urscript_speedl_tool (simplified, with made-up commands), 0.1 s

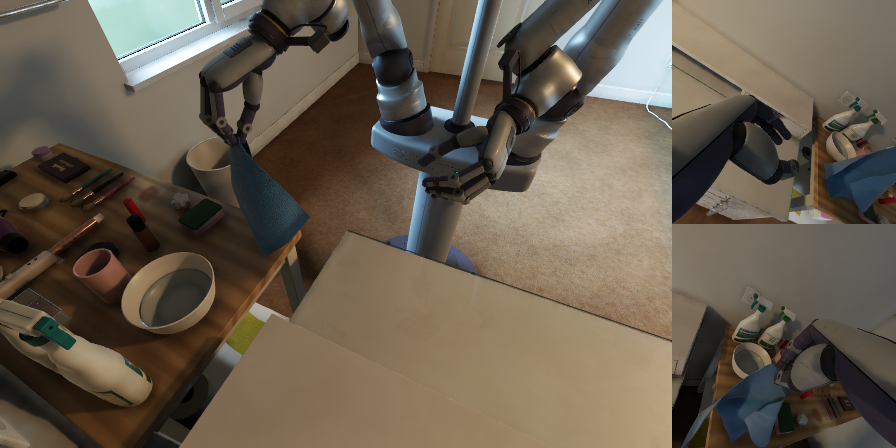R -181 289 483, -19 97 -14, -80 -24 -55, 0, tips 16 44 137, 23 60 137, 6 61 140, -12 53 134. L 145 358 454, -89 45 8, -2 -20 98, 35, tips 17 -26 137, 25 -76 138, 6 -78 138, -14 -78 134. Camera 1358, -3 73 69, 100 5 0

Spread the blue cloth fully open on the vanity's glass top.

right: speedl(in_tool([0.147, -0.013, -0.096, -0.05, -0.14, 0.58]), a=5)
right: rq_move(255)
right: set_thumb([0.000, 0.000, 0.000])
right: set_index([0.000, 0.000, 0.000])
right: set_middle([0.000, 0.000, 0.000])
right: set_ring([0.000, 0.000, 0.000])
left: speedl(in_tool([0.004, 0.028, 0.126, 0.71, 0.08, -0.13]), a=5)
left: rq_move(167)
left: set_thumb([0.000, 0.000, 0.000])
left: set_index([0.000, 0.000, 0.000])
left: set_middle([0.000, 0.000, 0.000])
left: set_ring([0.000, 0.000, 0.000])
